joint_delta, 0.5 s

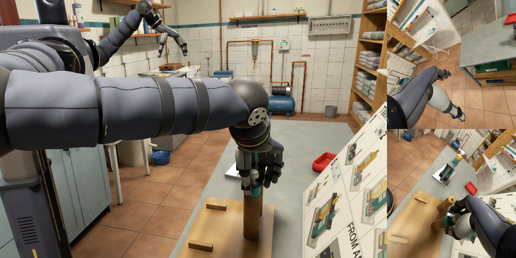R joints 75 88 -83 107 110 -53 -40, 450 -381 132, -1 -1 -100, 64 77 -1, 27, tips 15 26 124, 21 67 126, 4 69 126, -13 66 121, -28 68 110. L joints 0 84 38 115 86 -93 21, 418 446 346, 0 0 -100, -100 0 0, 96, tips 15 12 123, 21 -106 124, 4 -106 125, -13 -107 122, -28 -104 102. Torso joints 733. Base. Camera 250 -839 425, 18 93 -32, 98 -21 -5

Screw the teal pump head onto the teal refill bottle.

R526505535506505447525483t501510497i500494498m500495498r500496500l500496500 B500500500
